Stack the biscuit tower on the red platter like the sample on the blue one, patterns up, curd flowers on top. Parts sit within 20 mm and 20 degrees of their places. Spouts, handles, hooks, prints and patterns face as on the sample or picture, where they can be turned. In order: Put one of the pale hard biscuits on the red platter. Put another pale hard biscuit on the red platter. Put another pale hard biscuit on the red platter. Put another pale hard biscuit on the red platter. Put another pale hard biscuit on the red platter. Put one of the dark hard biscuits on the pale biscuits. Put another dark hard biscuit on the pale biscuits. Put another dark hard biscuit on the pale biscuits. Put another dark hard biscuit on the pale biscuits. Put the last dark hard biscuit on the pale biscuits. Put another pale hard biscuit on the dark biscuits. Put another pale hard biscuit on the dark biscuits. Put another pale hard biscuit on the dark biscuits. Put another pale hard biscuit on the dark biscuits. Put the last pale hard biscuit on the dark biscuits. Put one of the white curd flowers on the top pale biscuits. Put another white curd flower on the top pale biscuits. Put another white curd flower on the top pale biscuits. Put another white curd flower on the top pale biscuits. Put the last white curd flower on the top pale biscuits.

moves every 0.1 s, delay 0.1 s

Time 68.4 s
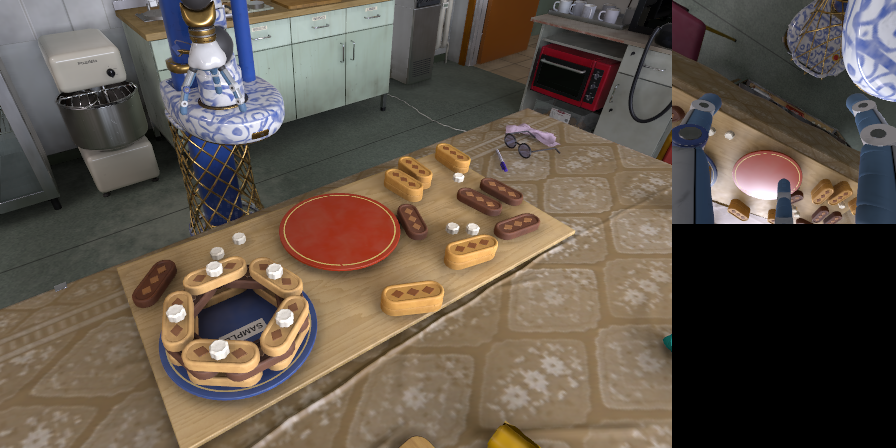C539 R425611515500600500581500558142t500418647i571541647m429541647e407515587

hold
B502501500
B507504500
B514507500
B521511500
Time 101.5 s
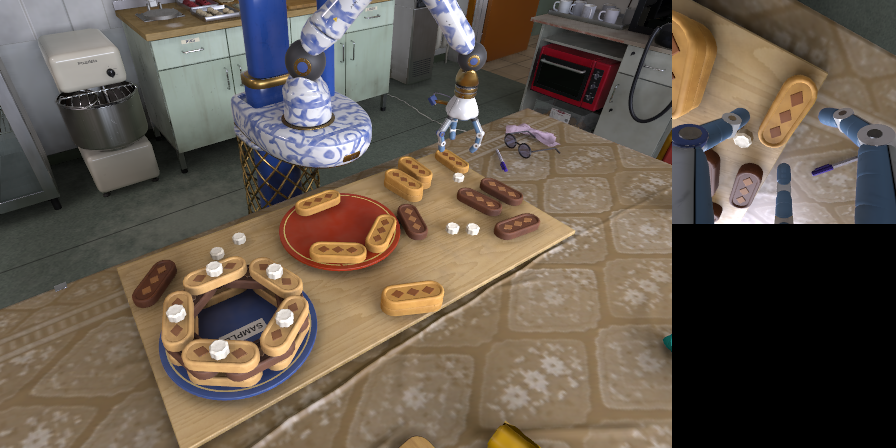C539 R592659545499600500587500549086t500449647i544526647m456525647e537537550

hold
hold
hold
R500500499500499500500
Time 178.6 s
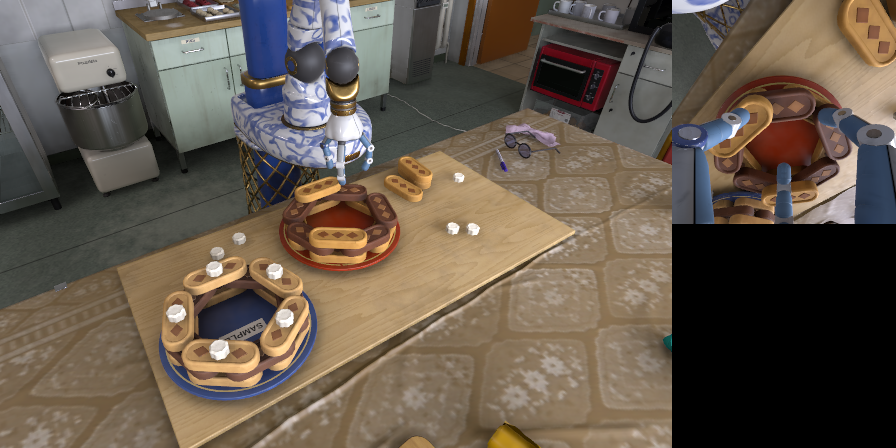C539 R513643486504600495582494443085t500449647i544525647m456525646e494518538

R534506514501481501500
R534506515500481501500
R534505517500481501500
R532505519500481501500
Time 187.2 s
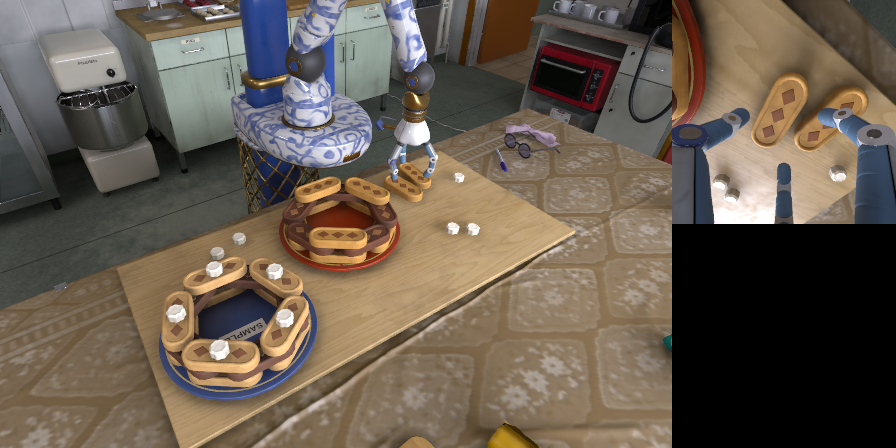C539 R550661509500600500579500561085t500449647i544525647m456525646e517527531

hold
hold
hold
R500506500500499500500
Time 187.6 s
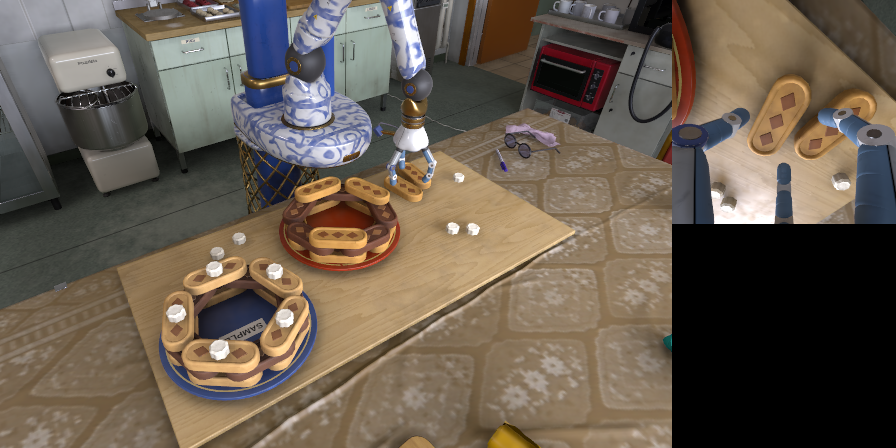C539 R550662509500600500579500561085t500449647i544525647m456525646e517527530

R500513500500497500500
R500516500
R500516500
R500513500
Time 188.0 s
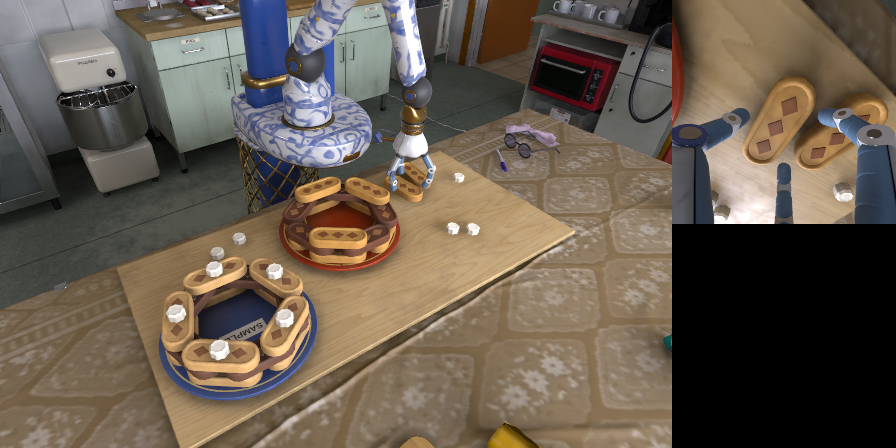C539 R550668509500600500577500563085t500449647i544525647m456525646e522531527

R500509500
hold
R499501500
hold
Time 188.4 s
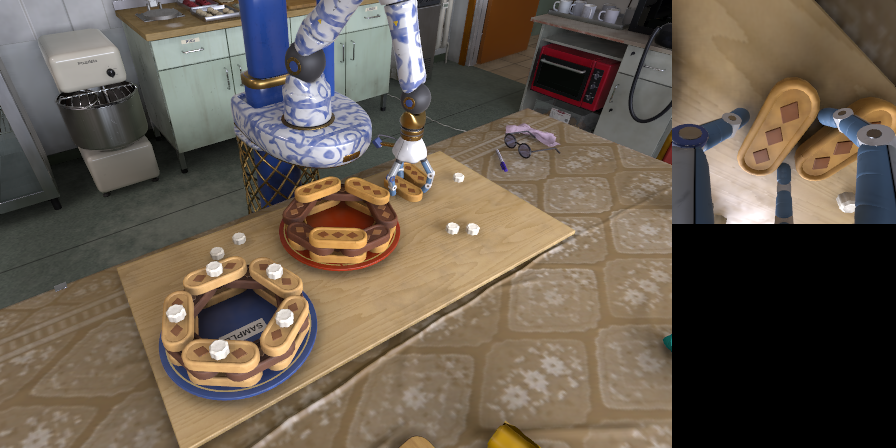C539 R550670509500600500577500563085t500449647i544525647m456525646e523532526

hold
Rt500503500i498499500m503499500
Rt500508500i493496500m507496500
Rt500512500i490494500m510494500
Rt500504500i497498500m502498500
Rt500504499i495497499m505497499
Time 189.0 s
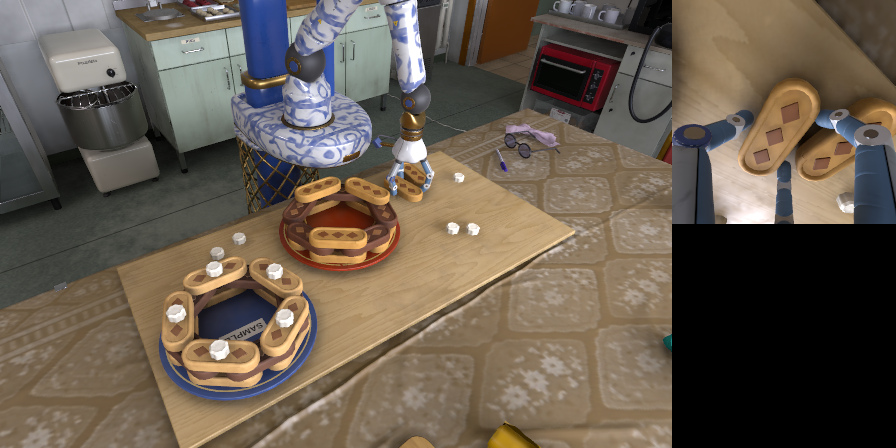C539 R550670509500600500577500563071t500457647i538522647m463522647e523532526

Rt500505499i493496499m507496499
R500498500i493496499
R500487500t500507499i493495499m508495499
R500474500t500508499
R497459498
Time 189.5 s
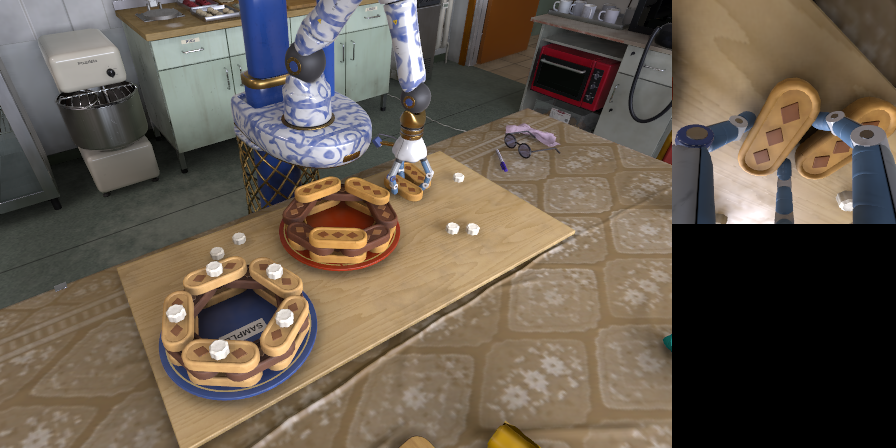C539 R550667509500600500577500563068t500457647i536521647m465521646e519529529

R493450495500501501500m506495499e465475525
R483451487500503501500
R473459479500505500500
R463472471500507500500
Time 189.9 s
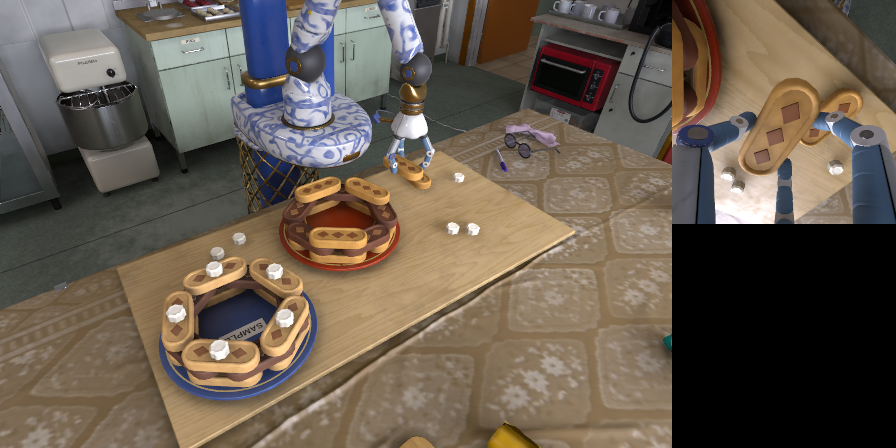C539 R545647505500600500579500561068t500458647i536521647m465521646e504520537

R458484468500508500500
R455493466500508501500
R454498465500508501500t500507499i494494499m506494499
R454500465500508501500
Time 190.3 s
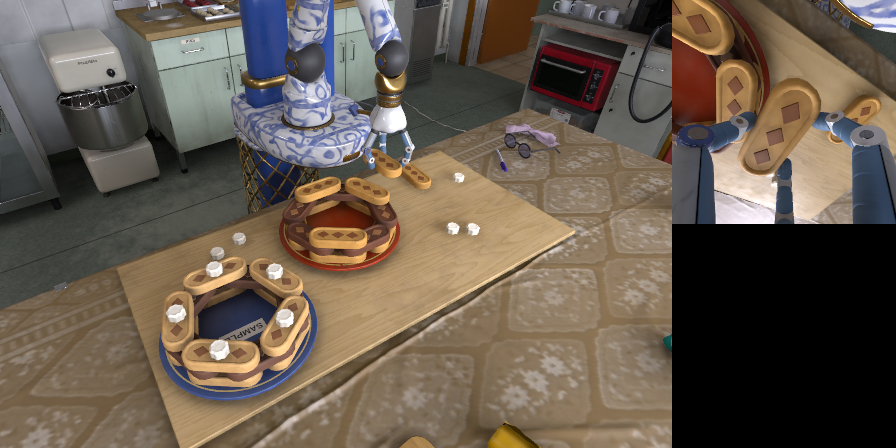C539 R528641491501600500585499552068t500458647i536521647m465521646e496518535

R454500465500509501500
R454500465500509501500
R454500465499508501500
R454500464499508501500
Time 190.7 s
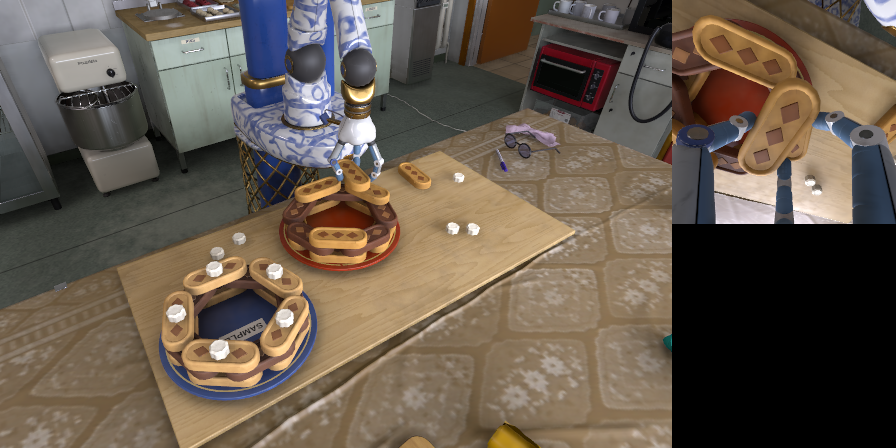C539 R509641476501600501591499541067t500457647i536521647m465521647e493520529

R454501465499508501500
R454503465500508500500
R457505467500508500500e496512473
R466512474499506501500
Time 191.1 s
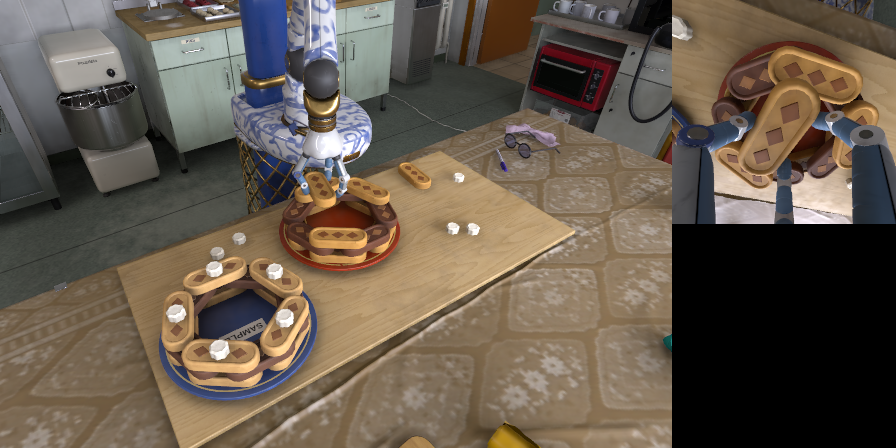C539 R488643459501600501596499529067t500457647i536521647m465521647e490524518

R478517483499504501500i495494499m505494499
R489512492
R497504497
hold
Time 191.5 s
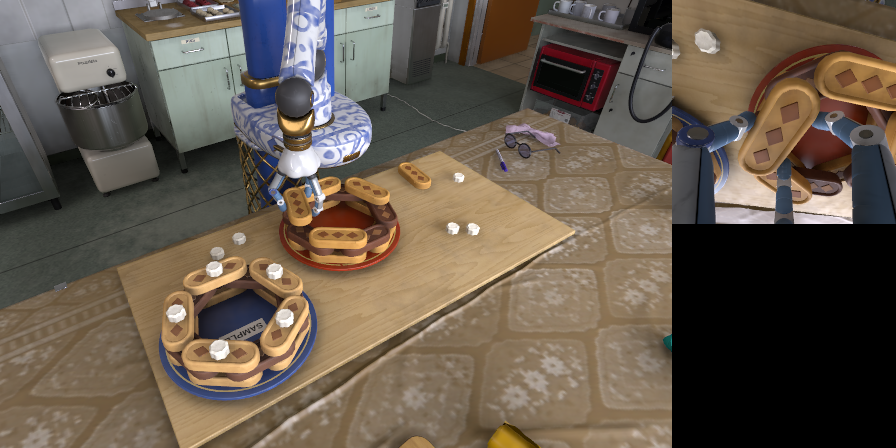C539 R482647454500600500597499525068t500457647i536521647m464521647e489527511

R501500501
R500501500
R499508500
R499514500499501500500
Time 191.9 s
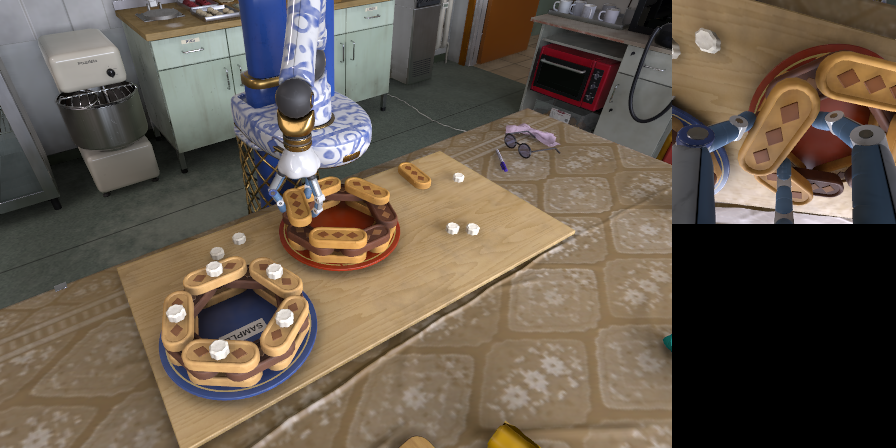C539 R482648454500600500597500525068t500457647i536521647m464521647e489528511

R499515500
R500511500
R500506501
hold
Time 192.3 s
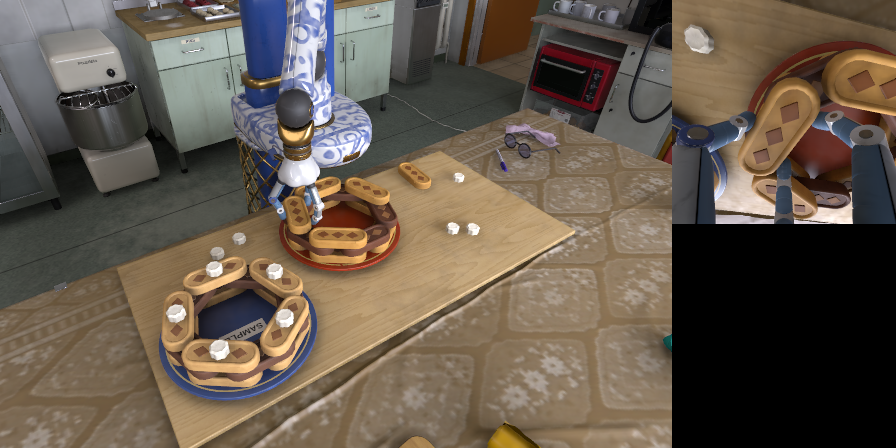C539 R482654455500600499597500524068t500457647i536521647m464521647e490530508

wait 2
R500500500t500506499i496496499m503495499
Rt500502500i499499500m501498500
Rt500499500i501500500m499500500
Rt500499500i501501500m499501500
Rt500498500i502501500m498501500
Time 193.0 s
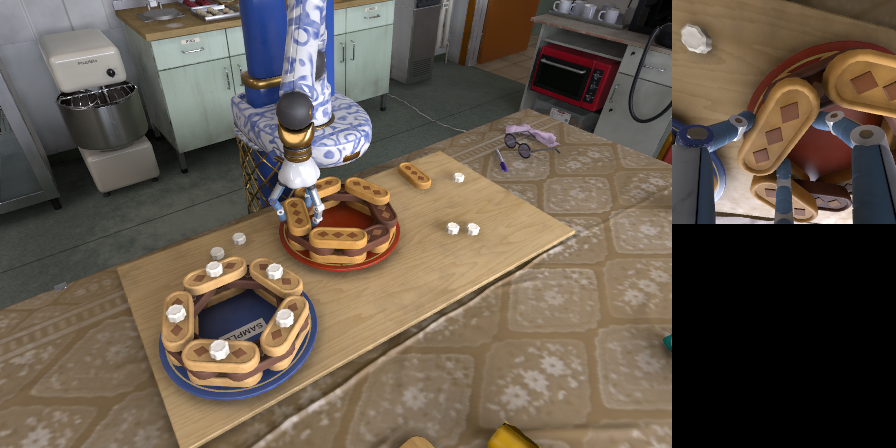C539 R482654455500600499597500524070t500455647i537521647m463521647e489530508

Rt500498500i503501500m498501500
Rt500495500i505503500m495503500
Rt500494500i506504500m493504500
Ri505503500
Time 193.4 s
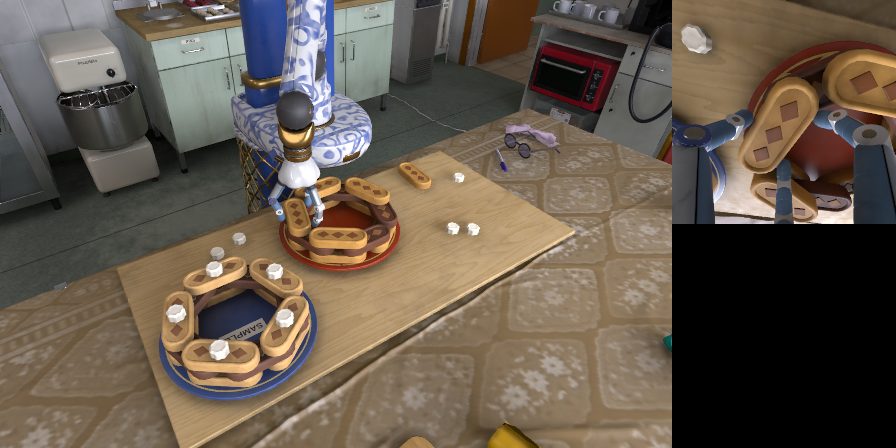C539 R482654455500600499597500524082t500450647i542524647m458524647e489530508

hold
R500498500
R502486502
R507475505501499500500t500500499
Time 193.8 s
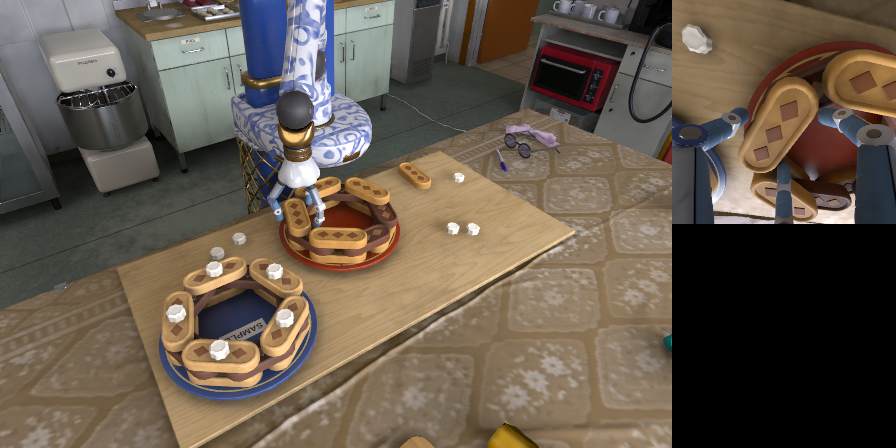C539 R482650455500600499597500524086t500448647i544525647m456525647e489529509

R520475517501498500500
R533481528500497500500
R540490535500496500500
R542497537500496500500
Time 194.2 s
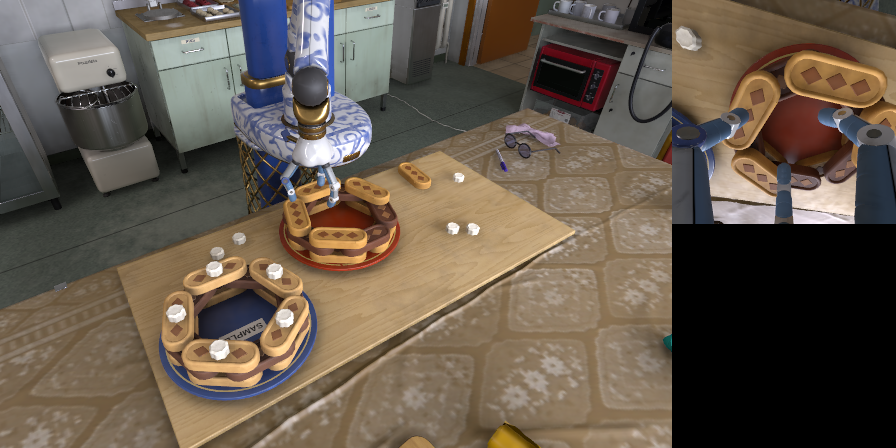C539 R493644465500600499596500528086t500449646i544525647m456526647e491522522

R543501536501496500500
R544502536501496500500
R543503537501496500500
R543503537501496500500
